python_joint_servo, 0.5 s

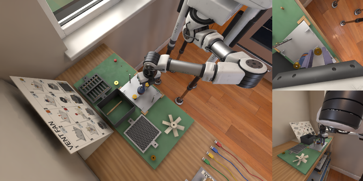R joints -68 109 87 133 74 79 -131, 587 -5 872, 1 0 -100, -92 40 -1, 31. Torso joints 552. Base. Camera 896 201 1625, -29 -27 -92, -71 70 2
arm.servo_j([-1.188, 1.900, 1.510, 2.327, 1.299, 1.379, -2.286])
arm.gripper.move(0.031)
torso.move(0.552)
base.move(0.000, 0.000, 0.000)

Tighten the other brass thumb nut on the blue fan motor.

arm.servo_j([-1.184, 1.876, 1.499, 2.328, 1.311, 1.409, -2.630])
arm.gripper.move(0.000)
